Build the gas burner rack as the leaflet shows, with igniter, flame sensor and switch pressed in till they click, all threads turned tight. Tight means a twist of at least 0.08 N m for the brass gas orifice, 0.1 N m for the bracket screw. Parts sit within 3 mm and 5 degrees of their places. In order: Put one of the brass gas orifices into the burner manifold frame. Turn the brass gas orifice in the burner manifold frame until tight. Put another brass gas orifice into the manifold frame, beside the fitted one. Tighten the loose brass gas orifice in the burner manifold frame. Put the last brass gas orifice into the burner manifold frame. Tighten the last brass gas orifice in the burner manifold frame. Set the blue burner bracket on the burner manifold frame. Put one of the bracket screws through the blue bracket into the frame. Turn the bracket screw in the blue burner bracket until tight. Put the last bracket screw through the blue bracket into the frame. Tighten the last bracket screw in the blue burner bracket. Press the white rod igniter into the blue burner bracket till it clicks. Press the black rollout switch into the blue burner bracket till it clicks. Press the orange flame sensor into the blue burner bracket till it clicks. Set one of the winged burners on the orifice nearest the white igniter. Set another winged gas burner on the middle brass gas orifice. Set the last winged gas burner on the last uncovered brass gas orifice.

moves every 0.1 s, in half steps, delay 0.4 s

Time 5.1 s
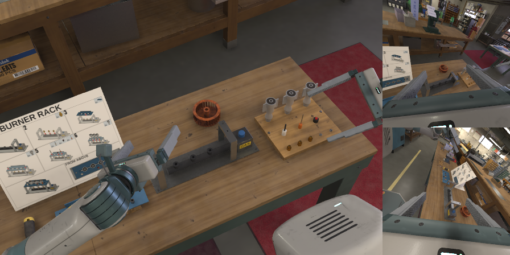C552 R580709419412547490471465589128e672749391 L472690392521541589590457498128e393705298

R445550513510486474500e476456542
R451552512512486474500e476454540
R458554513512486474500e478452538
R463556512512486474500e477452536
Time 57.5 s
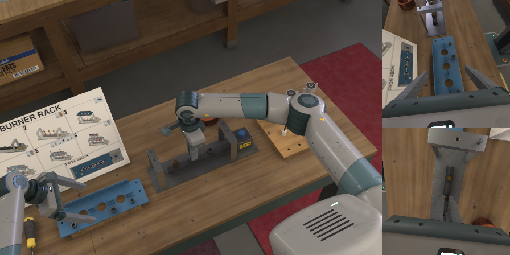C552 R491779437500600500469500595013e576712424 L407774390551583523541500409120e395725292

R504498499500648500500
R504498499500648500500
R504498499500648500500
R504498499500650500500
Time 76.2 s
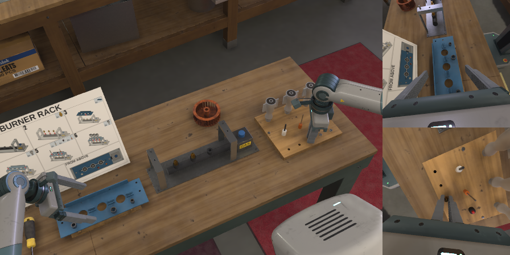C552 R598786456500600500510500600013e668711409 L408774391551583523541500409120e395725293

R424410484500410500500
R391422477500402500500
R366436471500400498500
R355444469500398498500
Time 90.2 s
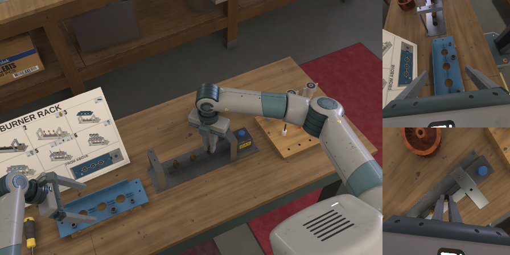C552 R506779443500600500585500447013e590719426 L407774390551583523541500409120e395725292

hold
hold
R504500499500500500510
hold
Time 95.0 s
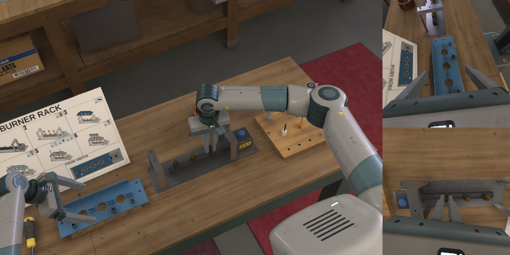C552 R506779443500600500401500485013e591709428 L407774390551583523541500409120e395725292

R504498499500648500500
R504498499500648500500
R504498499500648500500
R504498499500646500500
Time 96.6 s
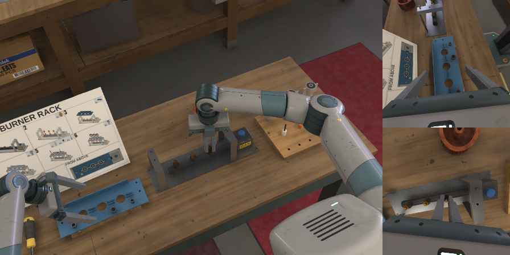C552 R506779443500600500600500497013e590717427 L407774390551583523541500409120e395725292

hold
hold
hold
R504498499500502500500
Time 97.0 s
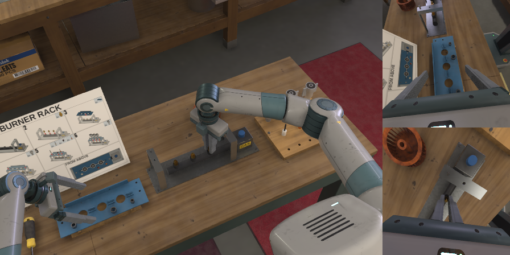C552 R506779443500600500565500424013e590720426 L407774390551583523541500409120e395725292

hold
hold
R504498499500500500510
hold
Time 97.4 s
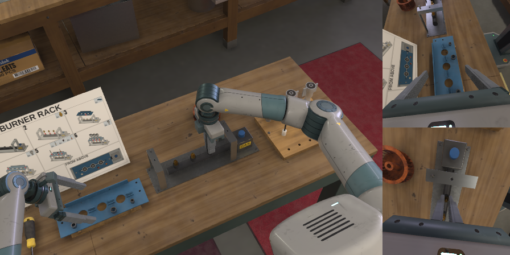C552 R506779443500600500542500409013e589721426 L407774390551583523541500409120e395725292

hold
hold
R500498498500476500500e499474504
R502498498500432500500e500444510
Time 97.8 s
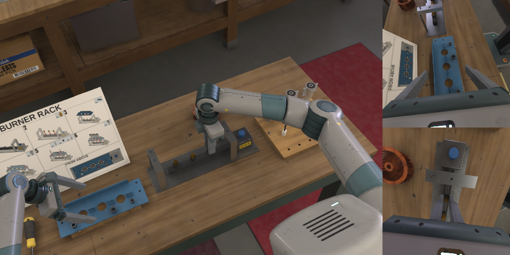C552 R506779444500600500541500409023e590721426 L407774390551583523541500409120e395725292

R502496500500390500500
R504496499500364500500
R502498498500354500500
R502498500500350502500
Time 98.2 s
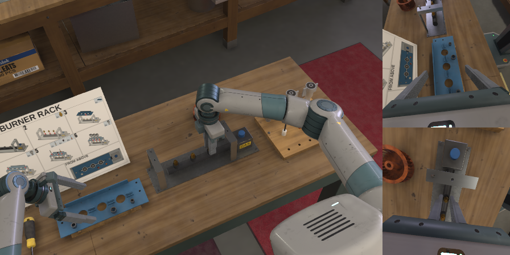C552 R506780443500600500547500412023e590721426 L408774390551583523541500409120e395725292

R502498498500350502500
R504498497500350500500
R504498499500350500500
R502498500500348500500
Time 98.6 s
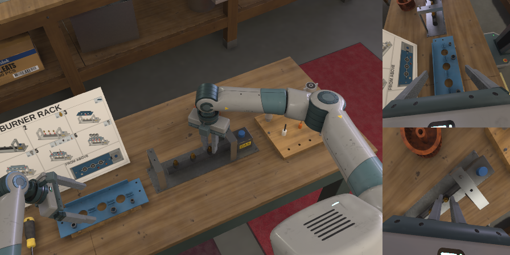C552 R506779444501600500594499467023e590713427 L407774390551583523541500409120e395725292

R502498500500348500500
R502496500500348500500
R502498498500350500500
R504498497500350500500
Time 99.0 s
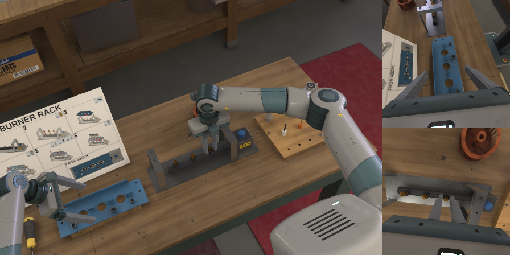C552 R506780443500600500587500549023e590711428 L408774390551583523541500409120e395725292

R504498497498350500500
R502496500500382500500
R502496500500430500477
R502498500500470500500
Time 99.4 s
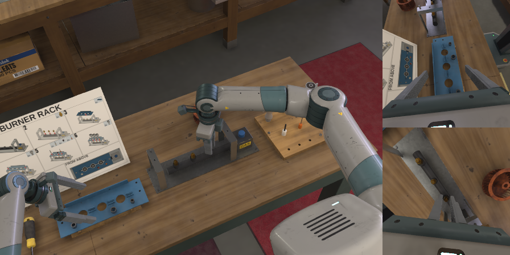C552 R506779443500600500520500598023e590710428 L407774390551583523541500409120e395725292

hold
hold
R502498500500502500500
R502498500500534500500
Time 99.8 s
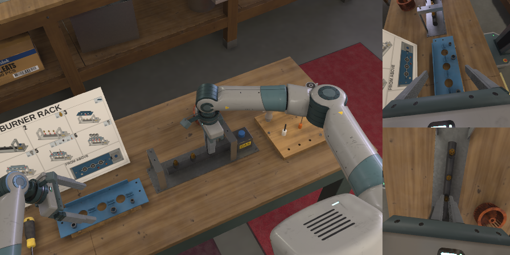C552 R506779443500600500460500592013e590708428 L407774390551583523541500409120e395725292

R502498498500580500500
R502498500500620502500
R502498500500640502500e494506499
R502500500500648502500
R502500500500650500500
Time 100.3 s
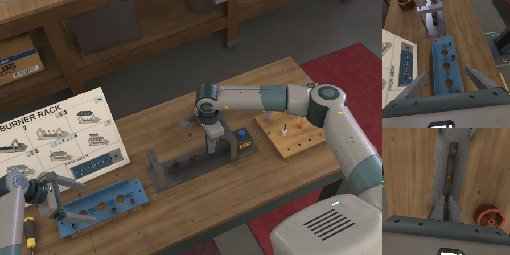C552 R506779443500600500462500592013e590708428 L407774390551583523541500409120e395725292

R502500500500652500500
R502500500500652500500
R502500500502650500500
R502500502502650500500
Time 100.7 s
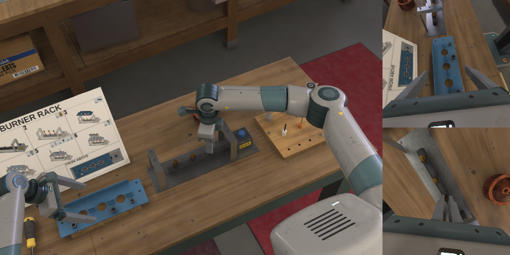C552 R506779443500600500532500595013e590709428 L408774390551583523541500409120e395725292

R504500501502650500500
R504500501502652500500
R504500501502652500500e496510499
R504500501500652500500
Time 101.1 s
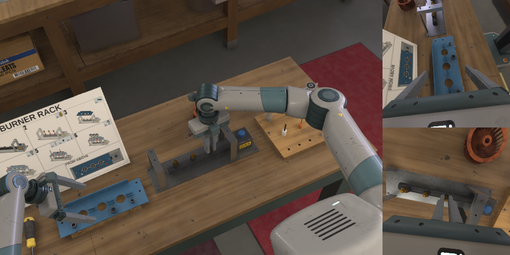C552 R506779443500600499593500538013e590711428 L407774390551583523541500409120e395725292

R504500501500642500500
R504500501500604500500
hold
hold
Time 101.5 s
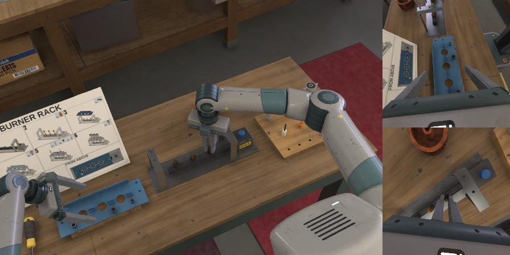C552 R506779443500600500589500455013e590713427 L407774390551583523541500409120e395725292

hold
hold
hold
R504500499502502500514
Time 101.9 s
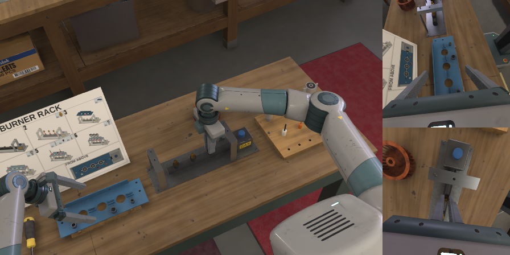C552 R506779443500600500546500411013e590714427 L407774390551583523541500409120e395725292

hold
R504498499500502500500
hold
hold
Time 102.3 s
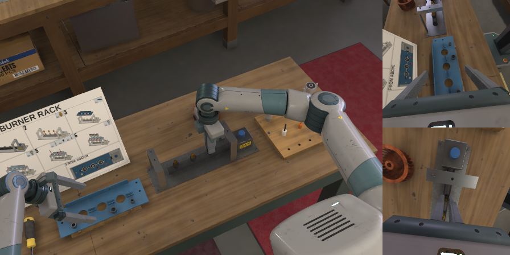C552 R506779443500600500543500410014e590714427 L407774390551583523541500409120e395725292

hold
R502498498
hold
hold
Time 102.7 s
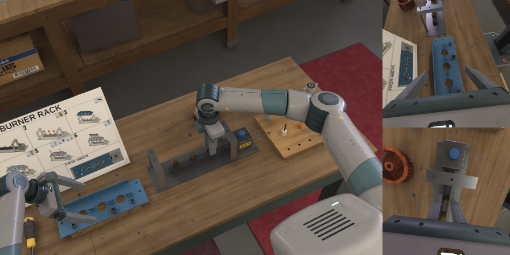C552 R507780444500600500542500409028e590714427 L408774391551583523541500409120e395725292

hold
R502472498500488500500 L515514504
R504444499500474500500 L530534509
R508404501500454500500 L541550514
R522384500500438500500 L541554516
R561390502500424500500 L537550514
R606416505500414500500 L532544511
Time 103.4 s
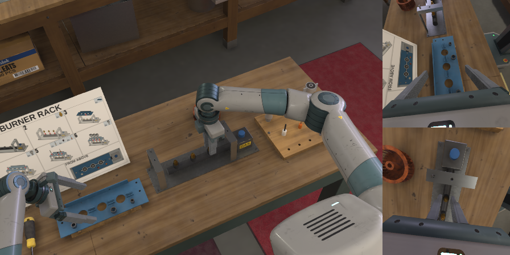C552 R506778443500600500545500411028e590714427 L408775391551583523541500409120e395725292

R645452509500412500500 L522528509
R664478512500414500494 L513512504500498502460
R671498515500418498500 L506502501500498502460
R671506519500420498500 L502498498500498500460
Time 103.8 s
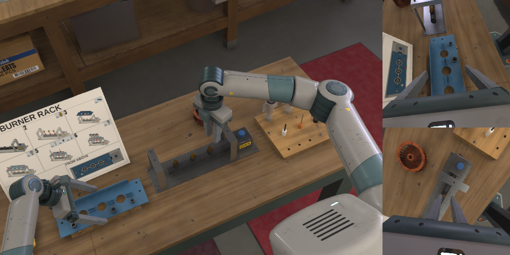C552 R511761444500600500573500432028e593705429 L414784393551583523541500409120e396730294

R670514523498420498500 L502498498500500500490
R669518527498420498500 L502498498500500500490
R667520532498420498500 L502498498500500500490
R666522534500420500500e630502451
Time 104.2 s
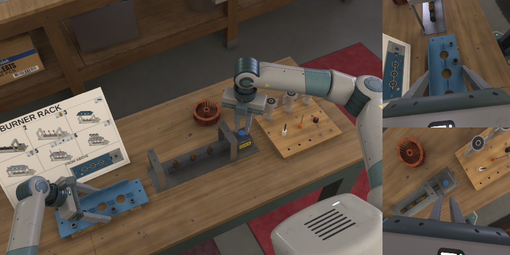C552 R537757446500600501597500474022e617702429 L416787394551583523542500409099e397732294

R666524534500420500500e623500446
R666524534500420500500
R666526534500420500500
R657532533500420500500
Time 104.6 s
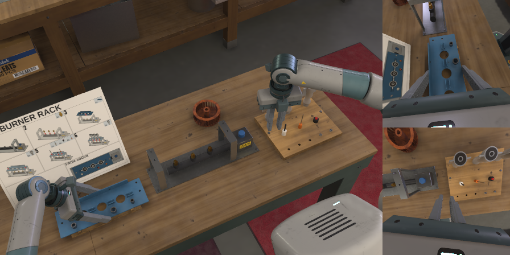C552 R564760451500600500598500519022e641704423 L416787394551583523542500409100e397732294

R632550527500422498500
R599566521502428498500
R561568512502442498500 L500498500
R531558505502458500500
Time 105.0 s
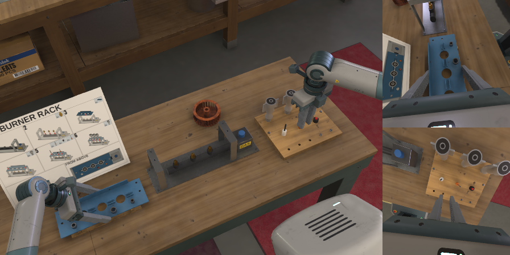C552 R591765457499600500580501560022e662704414 L416787394551583523542500409100e397732294

R512536500500476500500
hold
hold
hold
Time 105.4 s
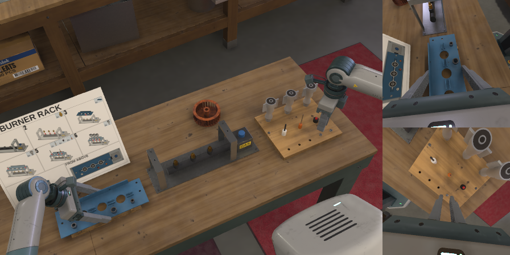C552 R607775461500600500552500585022e672706406 L416787394551583523542500409100e397732294

hold
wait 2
R498498498 L500500498
hold
hold
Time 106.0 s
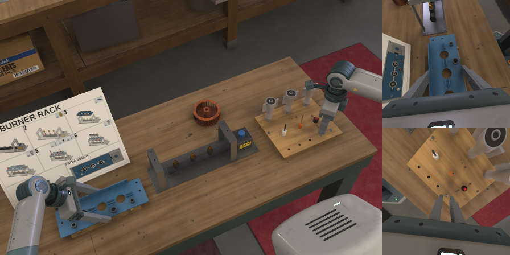C552 R608778461500600500546500589022e673708406 L416787394551583523542500409100e397732295

hold
L499500496
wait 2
L500476498
L500448498e493474505
L500408500
L502378498
L506356501
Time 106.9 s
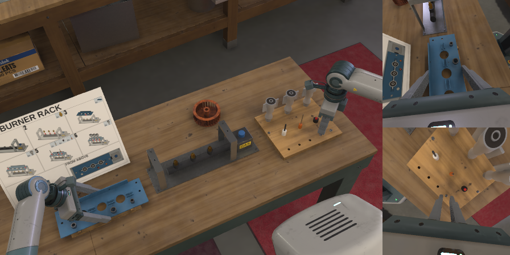C552 R608778461500600500546500589022e673708406 L416787394551583523542500409100e397732294

L515350506
R500498498 L549370525
L584402545
L615442562e518486576
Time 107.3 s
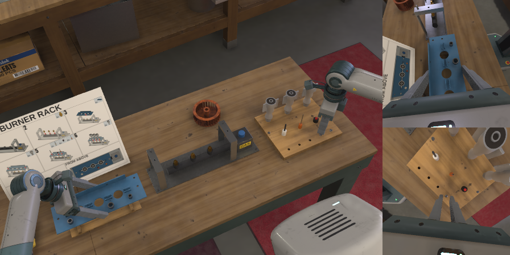C552 R608778461500600500546500589022e673708406 L416776394551583523542500409100e396727294

L631472572
L640488575
L642494576
L642496576
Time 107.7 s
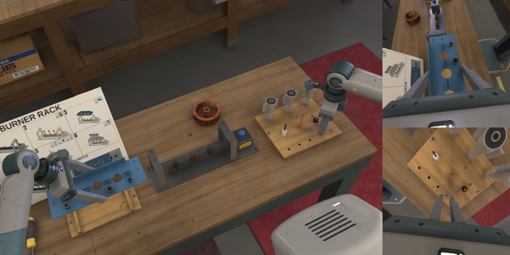C552 R607778461500600500546500589022e673708406 L422755397551583523542500409100e395719299

L642496576
L642496574
L640496577
L640496575e572498604
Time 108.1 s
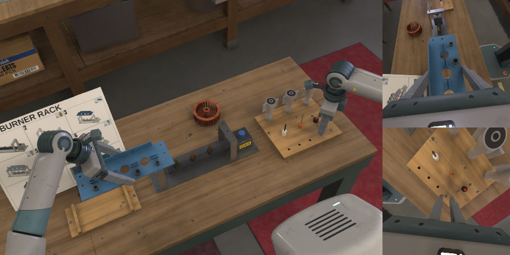C552 R608778461500600500546500589022e673708406 L444752410551583523542500409100e400720313

L635496573e575498597
L620500564e571496586
L602510552e564504571
L567520536e546510545
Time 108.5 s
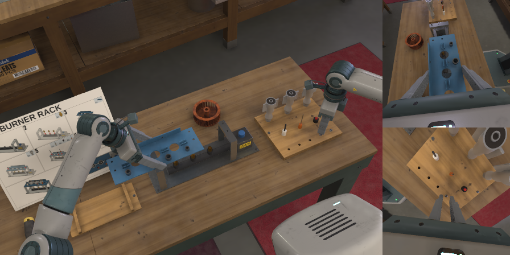C552 R608778461500600500546500589022e673708406 L467752423551583523542500409100e409721330

L537526518
L513520506
L504510499
hold
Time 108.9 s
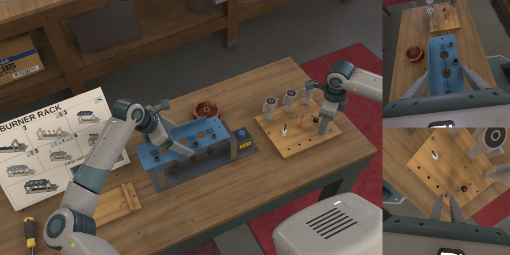C552 R608778461500600500546500589022e673708406 L488753435551583523542499409100e420721344

hold
hold
L499496496
hold
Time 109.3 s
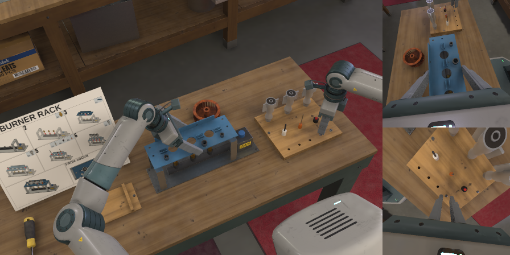C552 R608778461500600500546500589022e673708406 L493757437551583523542500409100e423723347

hold
L497496494
hold
hold
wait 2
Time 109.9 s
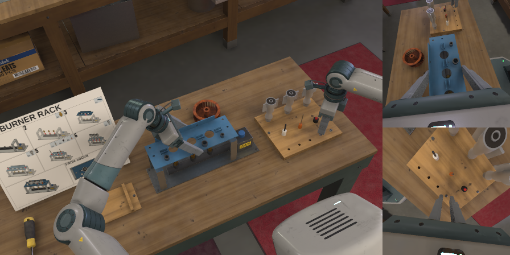C552 R608778461500600500546500589022e673708406 L493757437551583523542500409100e423723347

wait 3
L500502498
L500508498
L502514498
L500516498
L500516498
L499516496
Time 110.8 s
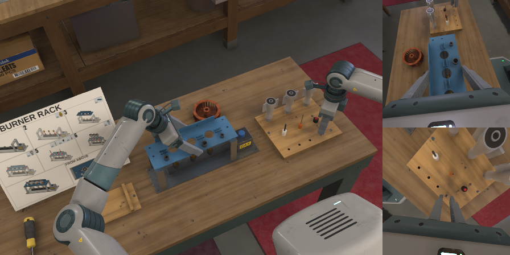C552 R608778461500600500546500589022e673708406 L493757437551583523542500409100e423723347

L499510496
hold
hold
hold
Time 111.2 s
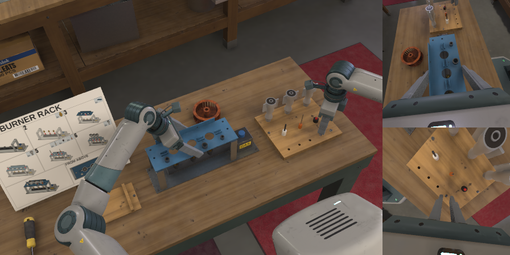C552 R608778461500600500546500589022e673708406 L493760437551583523541500409100e424725347

L500500498500500500520
hold
hold
hold
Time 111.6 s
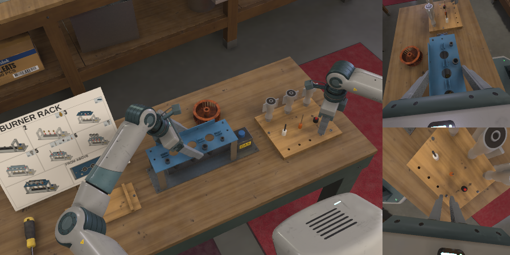C552 R608778461500600500546500589022e673708406 L493762437551583523541500409100e424726346

hold
hold
R499516496 L491474493
R499534496 L482448487
R499544496 L460420476
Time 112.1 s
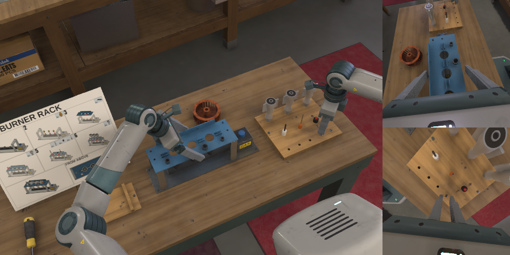C552 R608778461500600500546500589022e673708406 L493762437551583523541500409120e424726346

R500538498 L435412460
R500524498502500500500 L403426441
R500510498502500500478 L380452422e428476420
R499502496 L366474410
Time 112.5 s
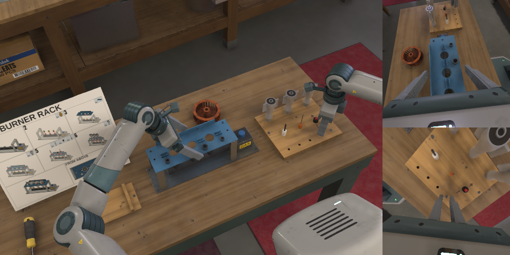C552 R608782461500600499546500589022e673708406 L491758437551583523542500409120e423724346

L361486407
L361492405
L361494405
L361496405
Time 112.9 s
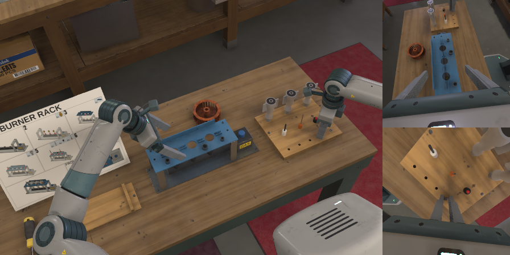C552 R608786461500600500546500589010e672710406 L476747427551583523542500409120e414719338

L363496407
L375494417
L391496426
L418496444
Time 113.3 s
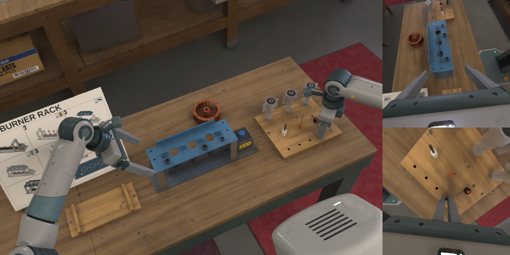C552 R608786461500600500546500589010e673710405 L453746412551583524542500409120e403718320

L441498459
L468498475
L484498486
hold
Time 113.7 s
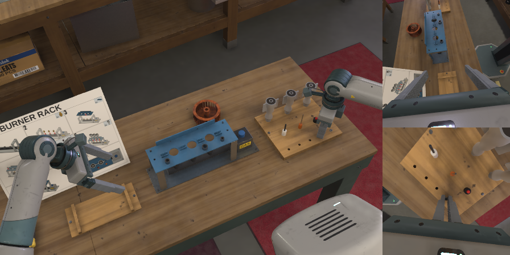C552 R608786461500600500546500589010e673710405 L433745399551583523542500409120e396717304

hold
hold
hold
hold
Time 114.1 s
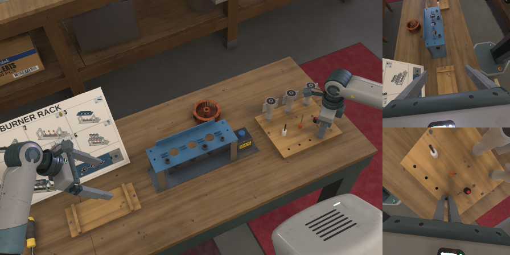C552 R608786461500600500546500589010e673710405 L427745395551583523541500409120e394716299

L502498500
L504498501
Le501496504
hold
L500498498
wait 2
